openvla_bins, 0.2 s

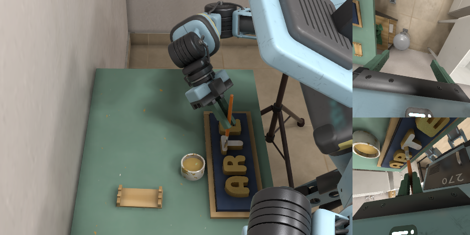R 131 12 1202, 51 85 17, 70 -52 49, 9. L 112 266 692, -2 68 73, 2 73 -68, 110. Base. Camera 1016, 2 -68 -73

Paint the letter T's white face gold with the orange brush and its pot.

124 130 126 128 128 128 0 128 128 128 128 128 128 255 128 128 128
